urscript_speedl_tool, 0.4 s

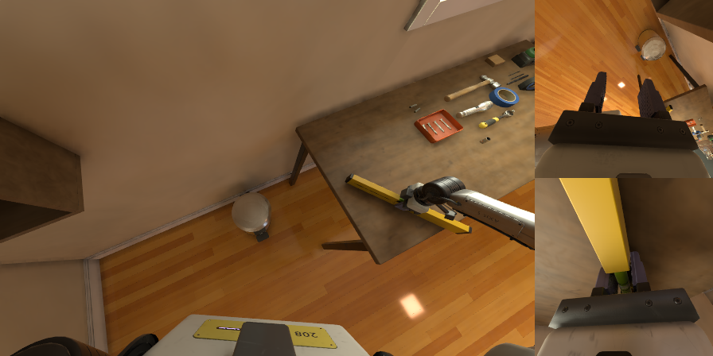R 533 692 162, 0 100 0, -47 0 -88, 22. L -449 241 -15, 0 100 0, 44 0 90, 50. Base. Camera 713, 0 93 36, 100 0 0

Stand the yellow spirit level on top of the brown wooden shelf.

speedl(in_tool([-0.001, -0.001, -0.065, 0.00, 0.00, 0.00]), a=5) # right
rq_move(254) # right
speedl(in_tool([0.000, 0.000, 0.000, 0.00, 0.00, 0.00]), a=5) # left
rq_move(119) # left
set_base([0.000, 0.000, 0.000])
